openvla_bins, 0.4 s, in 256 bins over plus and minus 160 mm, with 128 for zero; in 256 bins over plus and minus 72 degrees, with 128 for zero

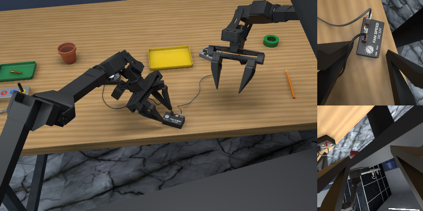R 191 -51 937, -22 97 -1, 90 20 -40, 60. L 16 22 1001, 58 72 38, -42 67 -62, 50. Camera 1567, -5 -69 -72

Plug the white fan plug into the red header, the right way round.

131 128 126 128 128 128 232 98 103 96 129 127 127 225
